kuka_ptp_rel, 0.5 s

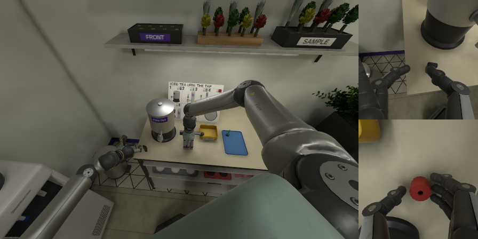R joints 82 36 -124 79 -52 0 -18, 541 -290 25, -1 -1 -100, -89 46 0, 48, tips 0 -32 145, 23 30 146, 0 33 147, -23 30 146. L joints 25 30 -47 92 -26 -30 136, 619 39 94, 58 -49 -65, -64 -77 1, 30, tips 0 25 145, 23 -102 130, 0 -23 146, -23 -101 130. Torso joints 857. Base. Head -25 47. Camera 128 -34 783, 62 -28 -73, -42 -91 0

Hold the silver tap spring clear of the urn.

R: PTP_REL {A1 4.84, A2 2.52, A3 1.05, A4 5.63, A5 -4.15, A6 -0.65, A7 0.38}
R: GRIP(45.7)
R: SET_middle({middle_x 0.0, middle_y -1.1, middle_z -0.2})
L: PTP_REL {A1 -0.73, A2 -4.11, A3 -0.38, A4 9.09, A5 0.74, A6 -15.72, A7 4.62}
